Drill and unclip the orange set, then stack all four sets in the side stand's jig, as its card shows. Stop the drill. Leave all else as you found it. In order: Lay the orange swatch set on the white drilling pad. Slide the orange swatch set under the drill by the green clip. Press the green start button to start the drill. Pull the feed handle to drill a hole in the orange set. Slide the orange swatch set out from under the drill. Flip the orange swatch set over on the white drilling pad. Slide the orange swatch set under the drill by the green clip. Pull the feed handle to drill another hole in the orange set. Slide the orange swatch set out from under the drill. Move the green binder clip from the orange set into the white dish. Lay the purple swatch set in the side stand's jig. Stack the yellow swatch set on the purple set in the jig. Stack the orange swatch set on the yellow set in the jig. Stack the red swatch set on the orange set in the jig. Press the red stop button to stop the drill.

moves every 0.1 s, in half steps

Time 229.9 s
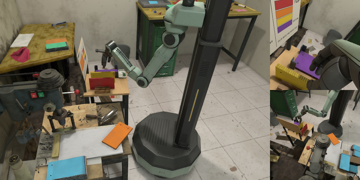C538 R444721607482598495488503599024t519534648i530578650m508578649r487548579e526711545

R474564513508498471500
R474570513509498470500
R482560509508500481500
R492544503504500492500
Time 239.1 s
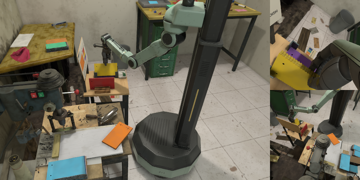C538 R443736641504594466489534593011t519541649i531571650m508571650r487552568e510690575

R498516520497500500500t500499500i500501500m500501500
R498518517497500500500
R496522518497500500500t500497500i500503500m500503500
R496524518497500500500t500493500i500507500m500507500r500498504
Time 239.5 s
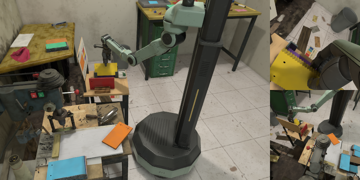C538 R442741645505593463489537592016t519539649i531573650m508574650r487552568e508687578

R498524517t500489500i500511500m500511500r500497507
R500528513t500489500i500511500m500511500r500497508
R499530508t500490500i500510500m500510500r500499507
R499530506t500492500i500508500m500508500r500500505
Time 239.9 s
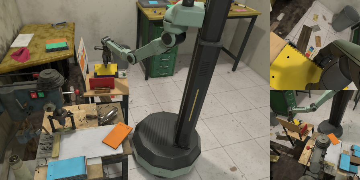C538 R442747648505593463489537592043t519526649i531588650m509587650r487548577e508684580

R500530503i500506500r500500503
R499526498
R500522497
R500520500498500501500i499500500
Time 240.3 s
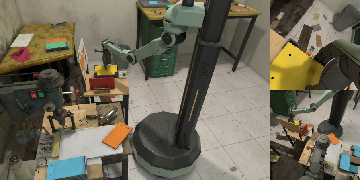C538 R442753648505593463489537592051t519522649i531593650m509591650r487548579e508684581

R501514504i499499500
R499506508497500500500i499498500
R499504511i500498500
R498500514i500498500
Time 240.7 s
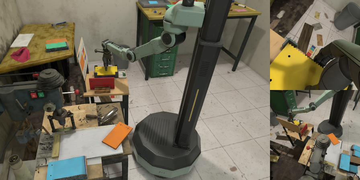C538 R442755650505592461489539591051t519522649i530591650m509591650r487548579e507681583

R498504514
R497506512
R499506511
R500506510
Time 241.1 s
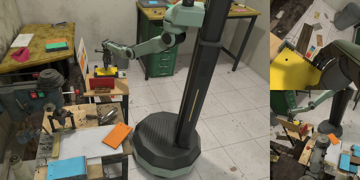C538 R442756652505592461489539591050t519522649i530591650m509591650r487548579e505677586

R497502512
R497496512
R499484511
R499466508
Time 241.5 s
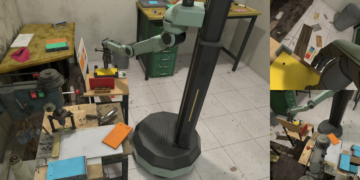C538 R441754655505592461489539591050t519522649i530591650m509591650r487548579e504673588

R500444503
R502436496
R499456496
R500486497
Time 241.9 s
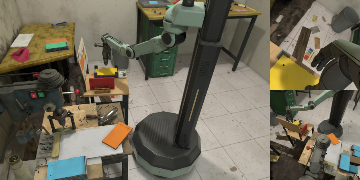C538 R441743655504592462489539592050t519522649i530591650m509591650r487548579e505676587

hold
hold
hold
hold
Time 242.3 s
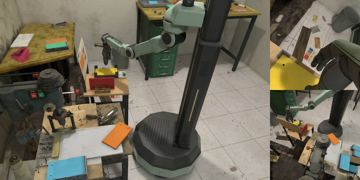C538 R441743655505592461489539591050t519522649i530591650m509591650r487548579e505676587

hold
hold
hold
hold
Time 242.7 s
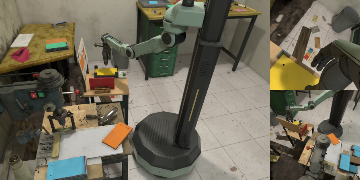C538 R441743655505592461489539591050t519522649i530591650m509591650r487548579e505676587

hold
hold
hold
hold
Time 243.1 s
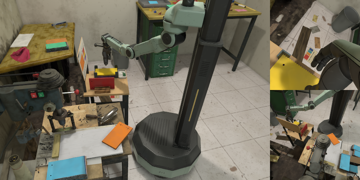C538 R441743655505592461489539591050t519522649i530591650m509591650r487548579e505676587

hold
hold
hold
hold
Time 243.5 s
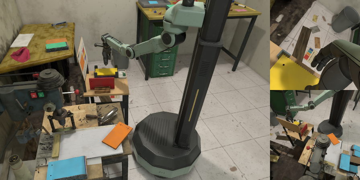C538 R441743655505592461489539591050t519522649i530591650m509591650r487548579e505676587

hold
hold
hold
hold
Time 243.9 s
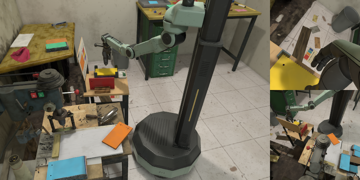C538 R441743655505592461489539591050t519522649i530591650m509591650r487548579e505676587

hold
hold
hold
hold
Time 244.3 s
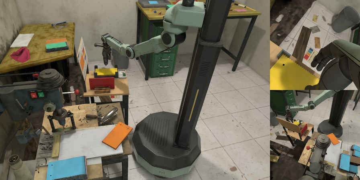C538 R441743655505592461489539591050t519522649i530591650m509591650r487548579e505676587

hold
hold
hold
hold
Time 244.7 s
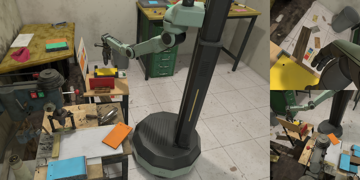C538 R441743655505592461489539591050t519522649i530591650m509591650r487548579e505676587

hold
hold
hold
hold
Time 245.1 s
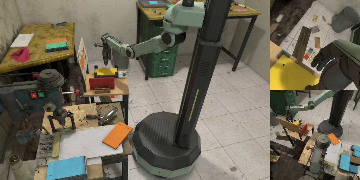C538 R441743655505592461489539591050t519522649i530591650m509591650r487548579e505676587

hold
hold
hold
hold
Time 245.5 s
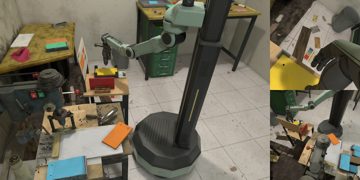C538 R441743655505592461489539591050t519522649i530591650m509591650r487548579e505676587

hold
hold
hold
hold
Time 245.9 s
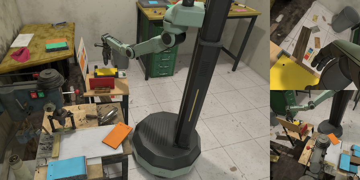C538 R441743655505592461489539591050t519522649i530591650m509591650r487548579e505676587

hold
hold
hold
hold
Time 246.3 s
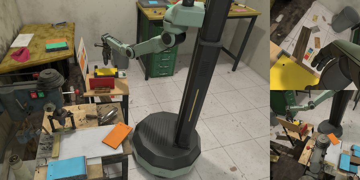C538 R441743655505592461489539591050t519522649i530591650m509591650r487548579e505676587

hold
hold
hold
hold
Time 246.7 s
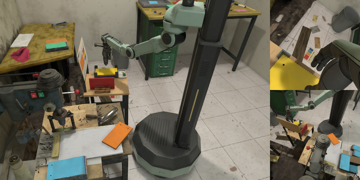C538 R441743655505592461489539591050t519522649i530591650m509591650r487548579e505676587

hold
hold
hold
hold
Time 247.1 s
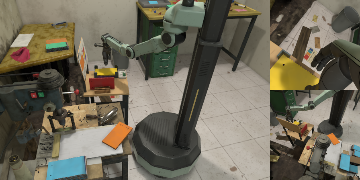C538 R441743655505592461489539591050t519522649i530591650m509591650r487548579e505676587

hold
hold
hold
hold
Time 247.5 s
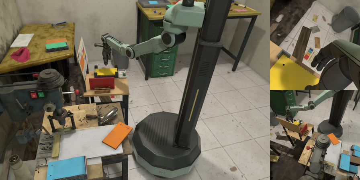C538 R441743655505592461489539591050t519522649i530591650m509591650r487548579e505676587

hold
hold
hold
hold
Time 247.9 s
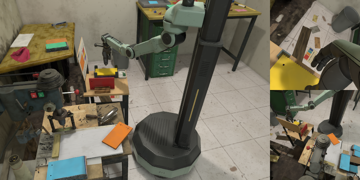C538 R441743655505592461489539591050t519522649i530591650m509591650r487548579e505676587

hold
hold
hold
R502488480502488499500t501503500i501497500m500496500
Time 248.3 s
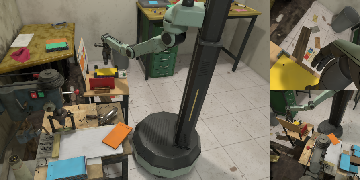C538 R441743654505592461488539591050t519522649i530591650m509591650r487548579e505676587

R508476461504478499500t501505500i501495500m500495500
R512472447507472499500i500495500m500495500
R514472441506468498500t500502500i500499500m500499500
R515472435506466498500t500509499i499496499m500495499r500500498
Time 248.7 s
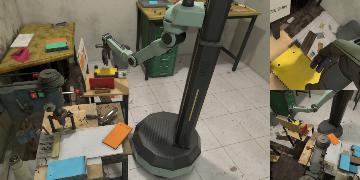C538 R444737643514594469468534589041t520526649i531586650m508586650r487548579e510688578

R517472434506466498500t500501500i500499500m500499500r500500501
R521474426508462497500r500500501
R522474417508458497500
R524474410506454498500
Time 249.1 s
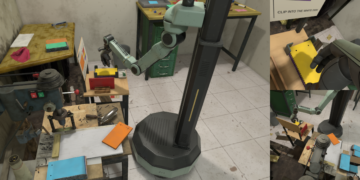C538 R449731626523596481444529578038t520528649i531585650m509585650r487548580e516699566

R528474402507450499500
R531476394509446498500
R535478386509442498500
R538482379509440498500
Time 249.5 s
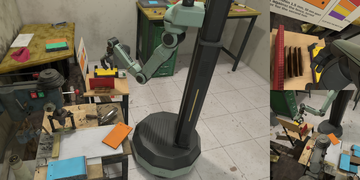C538 R456726603527596500416523550038t520527649i531585650m509585650r487548580e525709553

R540490375510438497500
R542498376512436496500
R542508376511434494500
R544516377509436493500
